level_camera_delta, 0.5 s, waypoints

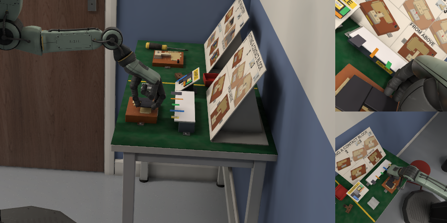R -32 805 1791, -1 100 -6, 100 0 -6, 36, tips 20 27 149, 31 82 150, 8 83 150, -14 52 68. Base. Camera 861, 2 42 91, 100 -5 0

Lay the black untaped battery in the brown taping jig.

R499510498507500499485t501512498i499494499m500495498r500500500
